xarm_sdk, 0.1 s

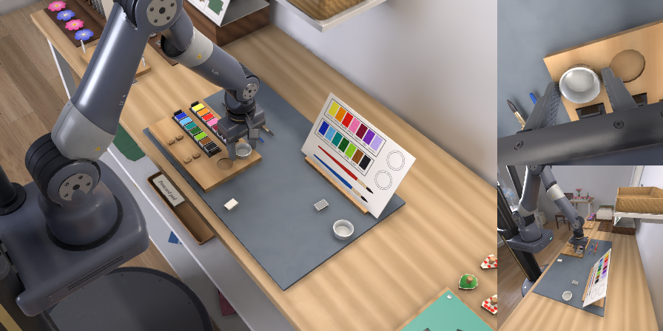R 480 2 39, 0 0 -100, -100 -2 0, 53. Base. Camera -35 -754 1056, 37 53 -76, 81 -59 -1
arm.set_servo_cartesian([479.5, 1.5, 39.4, -179.7, -0.1, -88.9])
arm.set_gripper_position(408)
base.move(0.0, 0.0, 0.0)

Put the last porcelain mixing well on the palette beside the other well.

arm.set_servo_cartesian([479.9, -0.2, 44.2, -179.6, 0.1, -89.2])
arm.set_gripper_position(462)
base.move(0.0, 0.1, 0.0)
